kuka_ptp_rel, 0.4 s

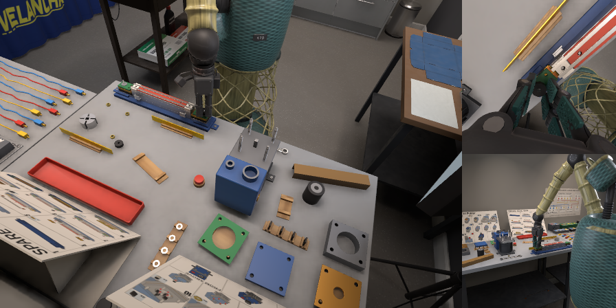R joints 159 5 -5 130 -6 -28 94, 552 -281 70, 0 1 -100, -99 11 0, 22. Torso joints 550. Base. Camera 1212 -364 668, -60 18 -78, 19 98 8

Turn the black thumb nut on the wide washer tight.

PTP_REL {A1 -1.41, A2 -9.65, A3 -5.52, A4 0.06, A5 22.95, A6 -1.31, A7 28.91}
GRIP(0.2)
